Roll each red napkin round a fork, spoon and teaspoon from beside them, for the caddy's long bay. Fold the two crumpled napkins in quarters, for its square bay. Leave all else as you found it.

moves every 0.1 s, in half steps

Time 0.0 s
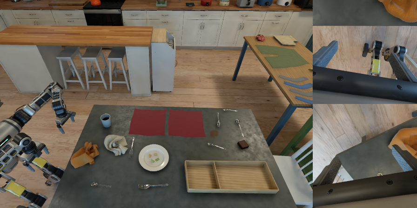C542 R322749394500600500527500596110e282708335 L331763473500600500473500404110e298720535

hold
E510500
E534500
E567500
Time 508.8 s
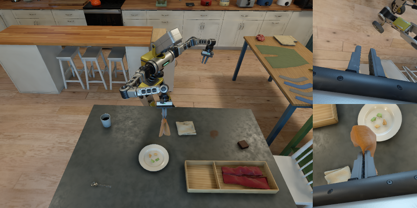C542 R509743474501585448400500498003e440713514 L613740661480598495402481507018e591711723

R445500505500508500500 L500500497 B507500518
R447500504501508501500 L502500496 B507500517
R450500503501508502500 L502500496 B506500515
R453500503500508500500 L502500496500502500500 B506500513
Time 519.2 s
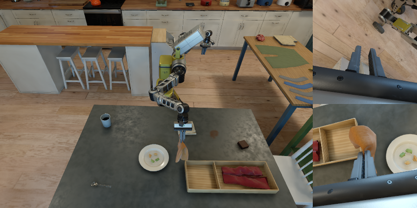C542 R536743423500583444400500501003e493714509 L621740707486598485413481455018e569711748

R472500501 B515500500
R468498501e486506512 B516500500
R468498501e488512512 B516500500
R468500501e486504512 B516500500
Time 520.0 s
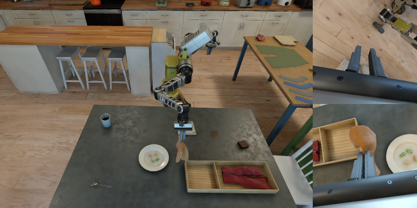C542 R537742423499583444400500501003e501716514 L636740706486598485413481455018e583711747

R468498501 B516500500
R468504501 B515500500
R470500503 B515500500
R470498503 B514500500
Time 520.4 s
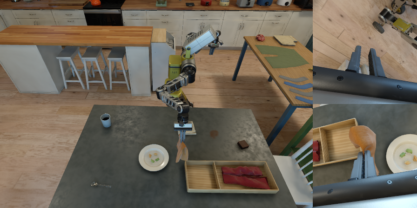C542 R536743423500583444400500501003e506717516 L641740706486598485413481455018e589710747

R472500503 B514500500
R476500502 B513500500
R478500502 B512500500
R478500502 B510500500
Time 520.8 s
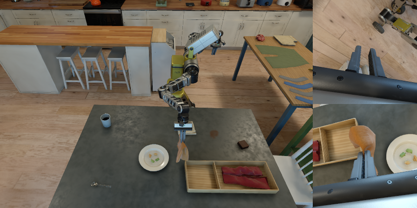C542 R537743423499583444400500501003e510717518 L648740705486598485413481455018e595710746

R480500499 B509500500
R482500501 B508500500
R486500500 B507500500
R488500500 B506500500
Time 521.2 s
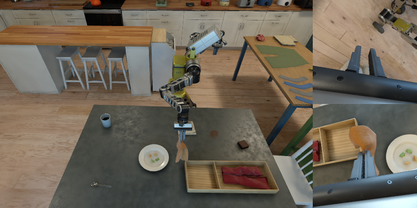C542 R536743423499583444400500501003e512717519 L651740705486598485413481455018e599710746

R490500502 B505500500
R494500501 B503500500
hold
hold
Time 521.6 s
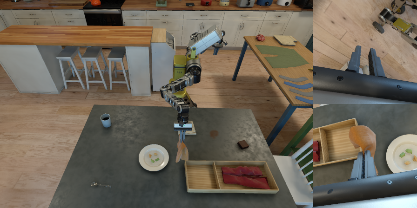C542 R536743423499583444400500501003e514717519 L652740705486598485413481455018e600710746

hold
hold
hold
E491499
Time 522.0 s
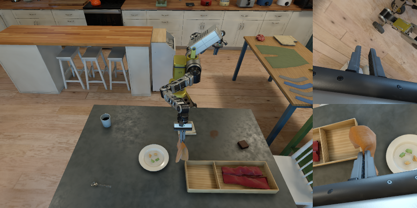C542 R536743423499583444400500501003e513717519 L652740705486598485413481455018e600710746

E469496
E437491
E404487
E377483
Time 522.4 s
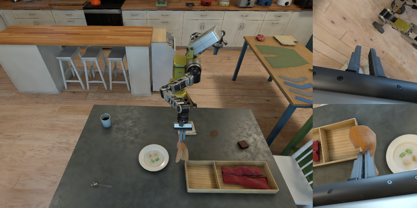C542 R536743423499583444400500501003e513717519 L652740705486598485413481455018e600710746

E361481
E358480
E368482
E390485
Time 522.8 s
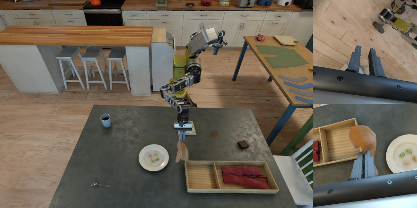C542 R536743423499583444400500501003e513717519 L652740705486598485413481455018e600710746

E422489
hold
hold
hold
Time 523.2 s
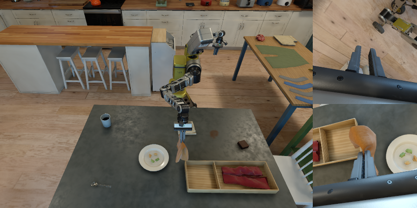C542 R536743423499583444400500501003e513717519 L652740705486598485413481455018e600710746

hold
hold
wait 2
R495500490 Le504512499
R490502478
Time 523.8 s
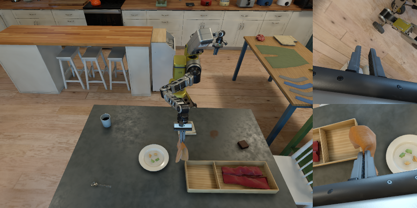C542 R536743422499583444400500501003e514717518 L652740705486598485413481455018e600711746

R488506467
R484510459
R482518457
R485522455
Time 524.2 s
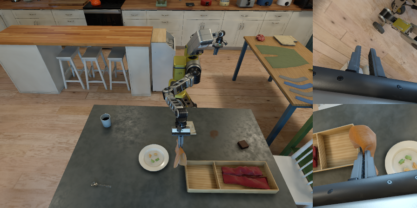C542 R533745415500583445400500501003e519717513 L652740705486598485413481455018e601711746

R486526458
R488530460
R491532463502500501500
R492534466
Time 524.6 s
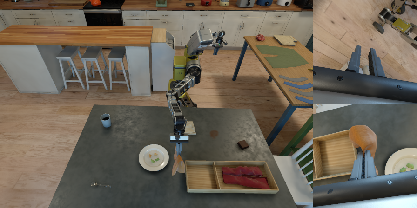C542 R530752405500584445400500501003e526718506 L652740705486598485413481455018e601711746

R491538468
R493542470
R497544476
R498544480500502500500
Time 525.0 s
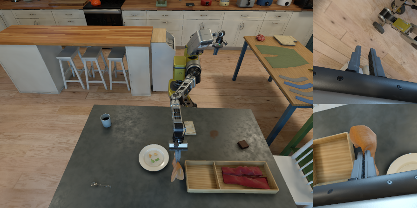C542 R528761398500584445400500501003e534720500 L652740705486598485413481455018e601711746

R500536487
R502526494
R501514498
hold
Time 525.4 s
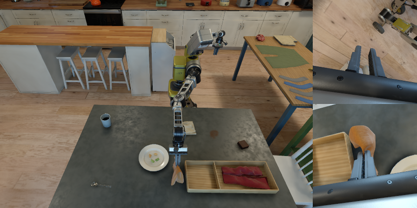C542 R528767396499584445400500502003e538722498 L652740705486598485413481455018e601711746

hold
hold
hold
hold
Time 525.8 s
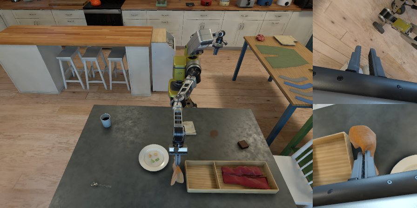C542 R528767396499584445400500502003e538722498 L652740705486598485413481455018e601711746

hold
hold
hold
hold
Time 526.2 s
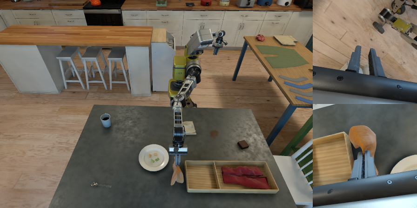C542 R528767396499584445400500502003e538722498 L652740705486598485413481455018e601711746

hold
hold
R508504501
R519510500
R528516498
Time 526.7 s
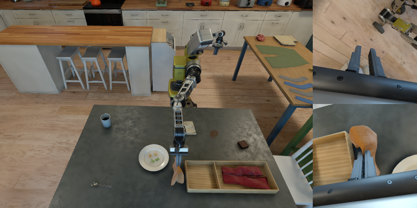C542 R530768396499584445400500502003e537723498 L652740705486598485413481455018e601711746

R536520499
R540522500500498500500
R540522500e507520498
R538520500
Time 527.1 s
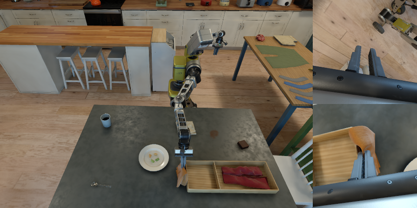C542 R537772396499584445400500501003e538726498 L652740705486598485413481455018e601711746

R540520498
R540522498
R540522498
R540520500
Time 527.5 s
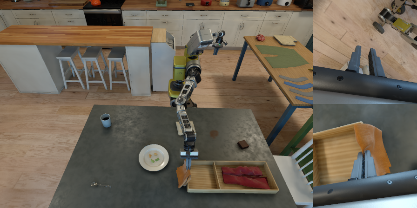C542 R546777396499584445400500501003e541728497 L652740705486598485413481455018e601711746

R540520500
R538520500
R540520500
R540520500
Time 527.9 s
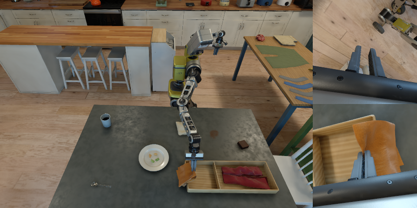C542 R556782396499584445400500501003e543729496 L652740705486598485413481455018e601711746

R540520500
R540520500
R540518500
R532514500
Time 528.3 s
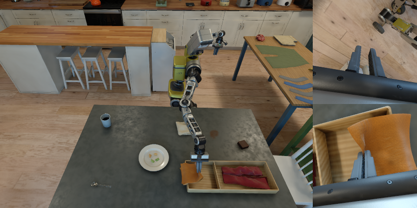C542 R564786395499584445400500501003e548730495 L652740705486598485413481455018e601711746

R521510498
R511506499
R504502501
hold
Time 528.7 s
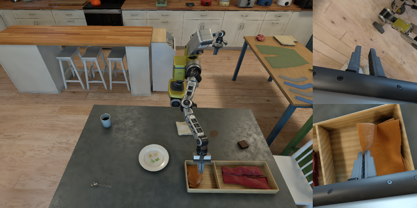C542 R568788395499584445400500501003e550730494 L652740705486598485413481455018e601711746

hold
hold
R504504499e507510498
R511508499
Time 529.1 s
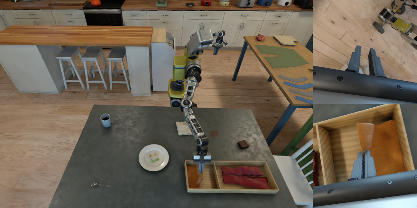C542 R568788395499584445400500501003e550731494 L652740705486598485413481455018e601711746

R519512500
R523512501
R527514500
R527514500
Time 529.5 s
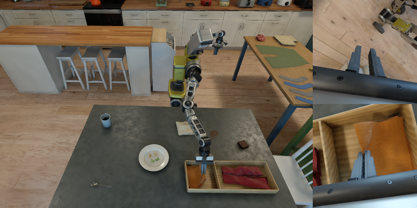C542 R573791395499584445400500501003e553731493 L652740705486598485413481455018e601711746

R525514500
R525514500
R525514500e522510497
R525514500e523516499
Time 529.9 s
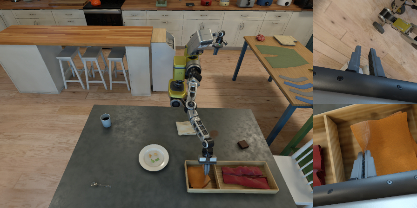C542 R578794395499584445400500501003e558733492 L652740705486598485413481455018e601711746

R519512500e519516500
R515510500e515510500
Re506506500
R502502501
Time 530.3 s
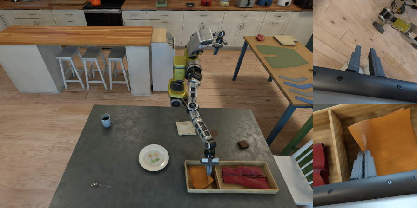C542 R582796395499584445400500501003e561735492 L652740705486598485413481455018e601711746

hold
hold
R500500500503500499517
hold
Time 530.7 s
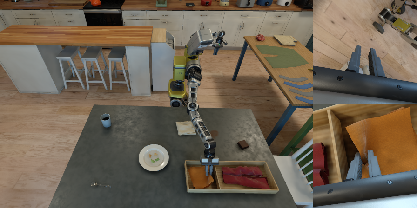C542 R582797395500584446400500501020e561735492 L652740705486598485413481455018e601711746

R500498500500500500500
R500500500
hold
hold
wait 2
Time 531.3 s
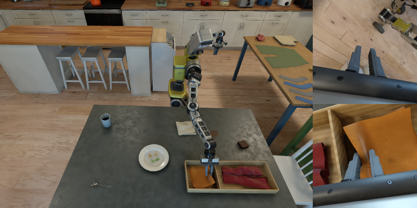C542 R582797395499584446400500501020e561735492 L652740705486598485413481455018e601711746

R508498501
R519496500
R521492500
R516486501498500499500
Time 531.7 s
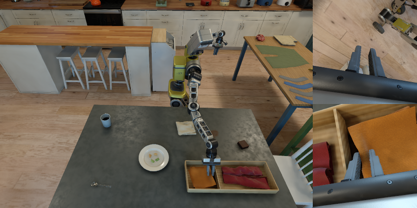C542 R585796395500584446400500501020e563735492 L652740705486598485413481455018e601711746

R510482503
R505480504
R503478505
R503476505e487500502
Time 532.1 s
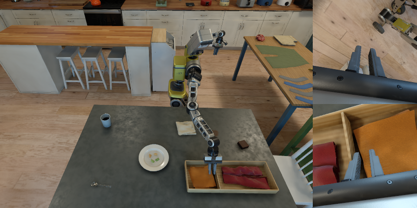C542 R587791396500584445400500501020e560733492 L652740705486598485413481455018e601711746

R498474506
R496470507
R488460513
R482448517
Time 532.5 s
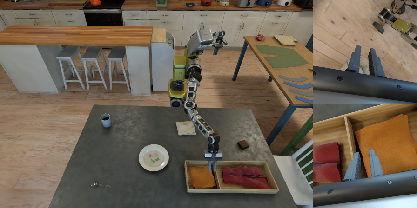C542 R586784398500584445400500501020e555733493 L652740705486598485413481455018e601711746

R476446517
R471450520e465508512
R464454522e464512516
R460458521e465510516
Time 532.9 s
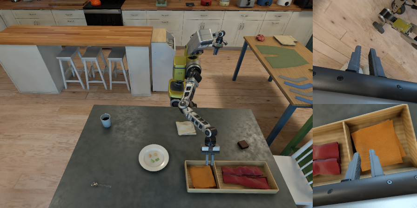C542 R579773403500584445400500501020e546734496 L652740705486598485413481455018e601711746

R465470518
R475482513
R486490506
hold
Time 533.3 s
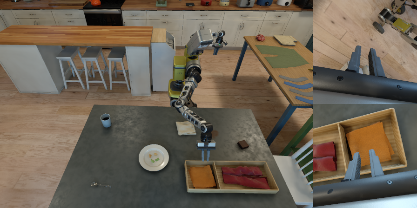C542 R573767406500584445400500501020e541735499 L652740705486598485413481455018e601711746

hold
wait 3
R502500501
R504500499 B498500500
R506500500 B497500500
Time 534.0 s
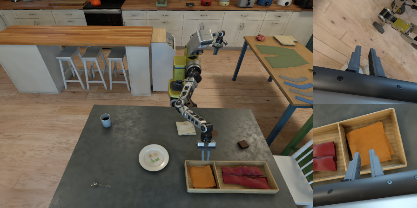C542 R573768405500584445400500501020e541735499 L652740705486598485413481455018e601711746

R506500500 B496500500
R511500499 B495500500
R513500498 B494500500
R513502500 B493500500
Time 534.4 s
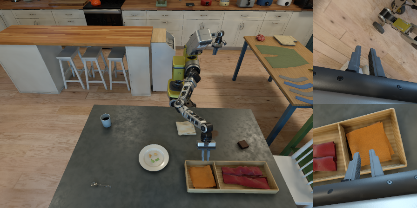C542 R573767405500584445400500501020e540734498 L650740705486598485413481455018e598711746

R515502500 B492500500
R517500499 B492500500
R520500498 B491500500
R521500498 B489500500
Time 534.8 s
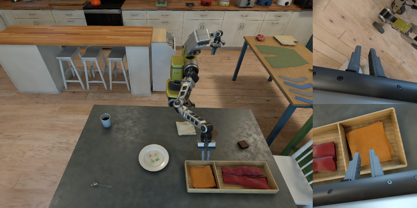C542 R573768405500584445400500501020e538733497 L646740705486598485413481455018e595711746

R521500498 B488500500
R523500499 B488500500
R528498498 B488500500
R528498498e520498492 B487500500
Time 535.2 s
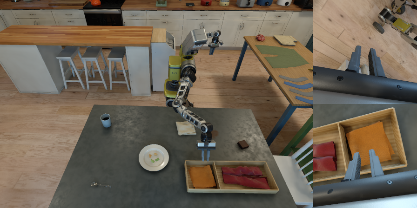C542 R573768406500584445400500501020e536732496 L642740706486598485413481455018e589711747

R528500498 B486500500
R528502498 B485500500
R528500498 B484500499
R530498497 B484500499
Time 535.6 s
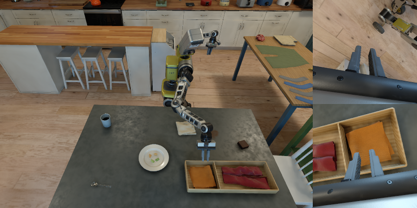C542 R573768406499584445400500501020e533730495 L634740706486598485413481455018e583711747

R530500497 B484500500
R534500498 B484500500
R534500498 B483500500
R532500498 B483500500
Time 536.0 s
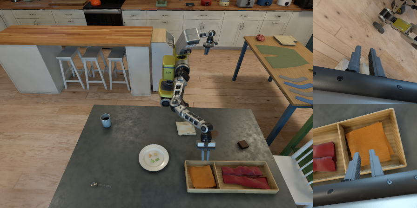C542 R573768405499584445400500501020e531727493 L627740706486598485413481455018e576711748

R532500500 B483500500
R532500500 B483500500
R532500498 B483500500
R532500498 B484500500
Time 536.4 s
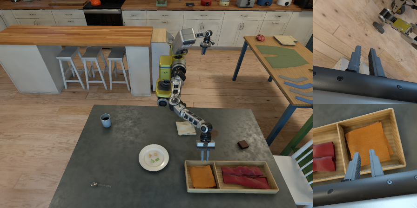C542 R572768405499584445400500501020e528723492 L620740707486598485413481455018e568711748

R534500498 B484500500
R534500498 B484500500
R532500498 B484500500
R530500499 B484500500
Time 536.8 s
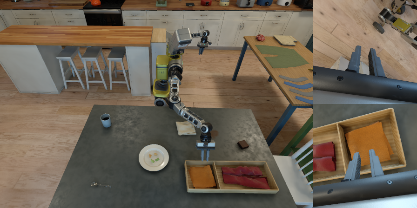C542 R573768405499584445400500501020e528719492 L612740708486598485413481455018e561711749

R528498498 B485500500
R528498498 B486500499
R528500498 B486500499
R526500498 B486500500
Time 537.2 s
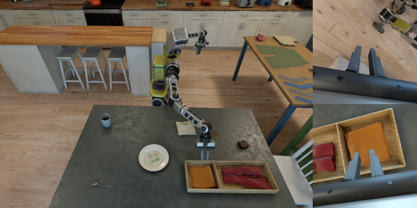C542 R572768405499584445400500501020e528715492 L606740708486598485413481455018e555711749

R523500499 B487500500
R523500499 B488500500
R523500499 B489500500
R520500498 B490500500
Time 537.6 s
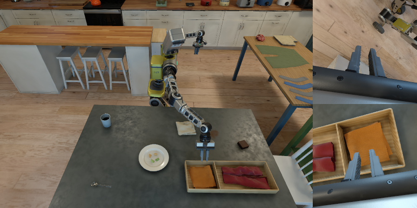C542 R572768406499584445400500501020e529712493 L601740708486598485413481455018e549711750

R518500497 B491500500
R517500499 B492500500
R515500500 B493500500
R513500500 B493500500
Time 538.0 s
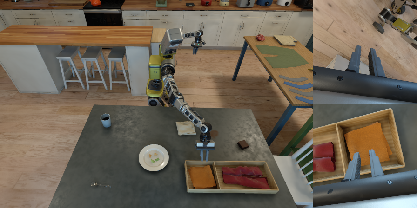C542 R571768405499584445400500501020e530712494 L597740709486598485413481455018e546711750

R513500500 B494500500
R509500499 B496500500
R507500498 B497500500
hold
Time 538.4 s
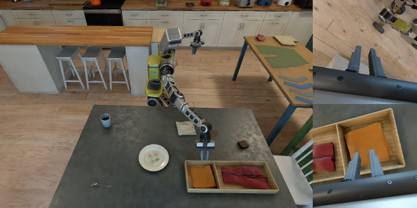C542 R572768405500584445400500501020e532712494 L595740709486598485413481455018e544711750

R500500500 B499500500
hold
hold
R495502517504500499516
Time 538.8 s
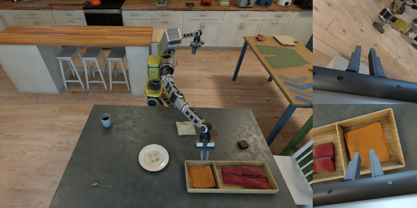C542 R572768406499584446400500501020e532712495 L595740709486598485413481455018e543711750

R488506538510498501500
R479508560512496502500
R476508576513498500500
R473506584513498500500e410542499
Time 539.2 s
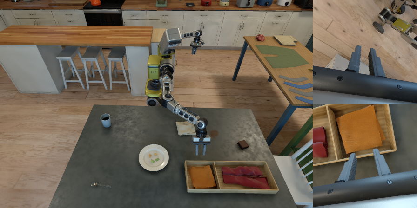C542 R568769418500588452400500500036e515715493 L595740709486598485413481455018e543711750

R471506585512498502500e423534505
R471510585512498502500e434534510
R472510583512498502500e441532513
R473512584513498500500
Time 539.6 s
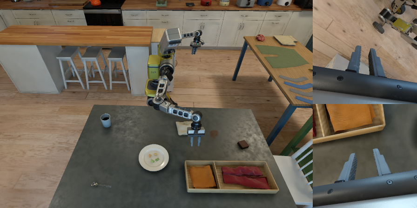C542 R561771439501592460400500498036e499723495 L595740709486598485413481455018e543711750

R471512585512498502500
R470512587512498502500
R473514586512498502500e456524520
R473514586512498502500
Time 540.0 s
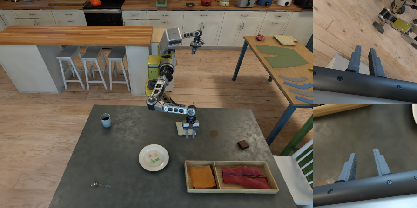C542 R555773457501595467400500496036e488728499 L595740709486598485413481455018e543711750

R473514586512498502500
R471514585512498502500e462516521
R471516585512498502500e461518523
R473518586512498502500e463518524
